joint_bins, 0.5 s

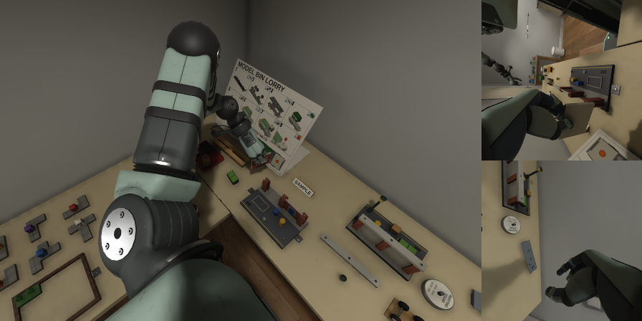R joints 158 21 -27 125 -13 15 -69, 475 -397 1111, 21 -42 -88, 90 43 1, 15, tips 13 20 105, 13 59 105, 5 36 63, -9 34 55. L joints 124 35 -32 93 -63 -35 -131, 433 352 1000, 46 -17 -87, 32 95 -1, 0, tips 13 -32 104, 19 -45 105, 5 -44 105, -8 -35 47. Torso joints 845. Base. Head 50 53. Camera 102 58 1570, 39 46 -80, 77 -64 0

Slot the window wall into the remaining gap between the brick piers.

128 128 128 128 128 128 128 46 128 128 128 128 128 128 128 128 128 128 128 128 110 116 145 99 111 82 115 0 128 128 128 128 128 128 128 128 128 128 128 128 128 128 128 128 128 128
